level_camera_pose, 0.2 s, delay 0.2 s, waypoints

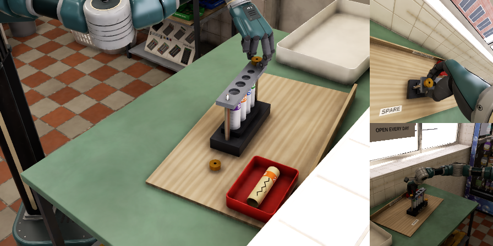R 148 567 977, -1 100 -1, 53 0 -85, 28, tips 15 24 124, 24 65 125, 7 68 125, -10 43 56, -22 42 51. Base. Camera 748, -3 61 79, 100 5 0
R537642494499600499553500415028t500500500i500500500m500500500r500500500l500500500 B500500500

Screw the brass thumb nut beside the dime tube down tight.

R537642494499600499600501493034t500498500i500505500m500503500r500498506l501498506
